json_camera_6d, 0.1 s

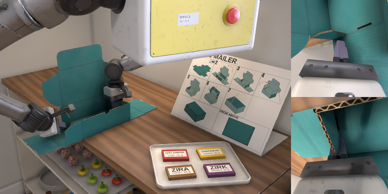R -118 49 1345, 3 93 36, -72 27 -63, 3. L -318 108 1178, 25 24 94, 24 92 -30, 0. Base. Camera 1402, 0 -92 -39
{"right": {"position": [-0.118, 0.049, 1.345], "rotation": [0.688, 0.243, -0.684, -0.725, 0.270, -0.634], "gripper": 0.003}, "left": {"position": [-0.318, 0.108, 1.178], "rotation": [0.938, -0.298, -0.175, 0.237, 0.924, -0.301], "gripper": 0.000}, "base": [0.000, 0.000, 0.000]}

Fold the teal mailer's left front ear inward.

{"right": {"position": [-0.117, 0.053, 1.344], "rotation": [0.691, 0.231, -0.684, -0.721, 0.271, -0.637], "gripper": 0.000}, "left": {"position": [-0.322, 0.111, 1.162], "rotation": [0.941, -0.232, -0.245, 0.149, 0.937, -0.316], "gripper": 0.000}, "base": [0.000, 0.000, 0.000]}
